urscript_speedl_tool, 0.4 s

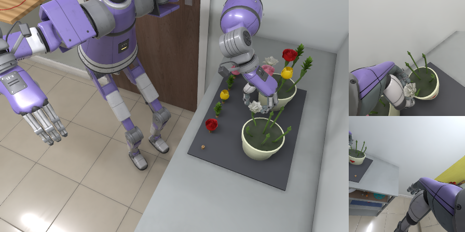R -318 470 351, 0 100 0, 65 0 -76, 96, tips 15 -12 123, 21 106 124, 4 106 125, -13 107 122. L 226 640 505, 0 100 0, -87 0 49, 39, tips 14 -18 124, 25 -73 125, 7 -72 125, -10 -43 55. Base. Camera 1666, -4 80 59, 100 5 0

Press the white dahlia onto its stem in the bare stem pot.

speedl(in_tool([0.000, 0.000, 0.000, 0.00, 0.00, 0.00]), a=5) # right
rq_move(0) # right
set_thumb([0.000, 0.000, 0.000]) # right
set_index([0.000, 0.000, 0.000]) # right
set_middle([0.000, 0.000, 0.000]) # right
set_ring([0.000, 0.000, 0.000]) # right
speedl(in_tool([0.000, 0.000, 0.001, 0.00, 0.00, 0.00]), a=5) # left
rq_move(145) # left
set_thumb([-0.016, 0.129, 0.057]) # left
set_index([0.009, -0.069, 0.020]) # left
set_middle([0.003, -0.064, 0.026]) # left
set_ring([0.000, 0.000, 0.000]) # left
set_base([0.000, 0.000, 0.000])
